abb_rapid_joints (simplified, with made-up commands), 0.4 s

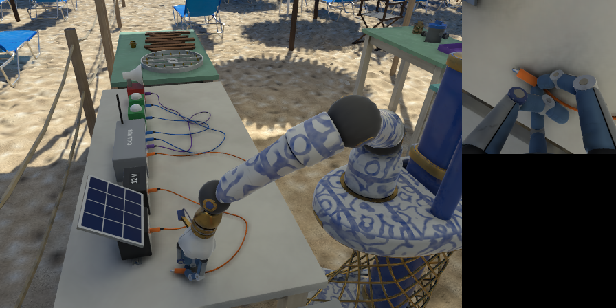R joints -44 57 -44 98 62 31 155, 612 98 6, 31 -4 -95, -94 12 -31, 14, tips 0 28 102, 8 1 136, -8 1 136. Torso joints 523. Base. Camera 638 680 735, -20 -82 -54, -97 23 1
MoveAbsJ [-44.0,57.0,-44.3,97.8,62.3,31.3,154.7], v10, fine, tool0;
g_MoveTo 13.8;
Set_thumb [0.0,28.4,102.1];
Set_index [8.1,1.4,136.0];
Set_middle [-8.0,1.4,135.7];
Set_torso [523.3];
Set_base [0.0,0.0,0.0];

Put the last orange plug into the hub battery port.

g_MoveTo 12.4;
Set_thumb [0.0,27.9,101.8];
Set_index [-6.9,-2.5,128.0];
Set_middle [6.9,-2.8,128.5];
